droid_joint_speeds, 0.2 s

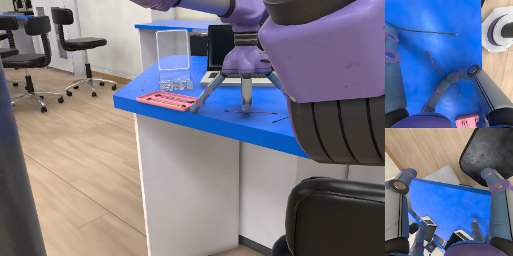R joints 20 16 105 153 114 45, 679 -365 961, 52 -9 -85, -13 98 -18, 195, tips 0 -110 179, 109 0 179, 0 109 179, -109 0 179. L joints 56 -16 21 24 -96 76, 705 34 760, -6 -6 -100, -84 -53 9, 0, tips 0 7 162, 141 0 162, 0 -8 162, -142 0 161. Camera -104 -419 1078, 73 58 -36, 61 -79 -4

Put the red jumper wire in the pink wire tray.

[0.00, 0.00, 0.00, 0.00, 0.00, 0.00, 0.00, 0.000, 0.000, 0.000, 0.000, 0.000, 0.000, 0.000, 0.000, 0.000, 0.000, 0.000, 0.000, -0.08, -0.01, 0.20, 0.04, -0.16, 0.06, 1.00, 0.000, 0.000, 0.000, -0.032, 0.000, 0.024, 0.000, 0.000, 0.000, 0.026, 0.000, 0.019]
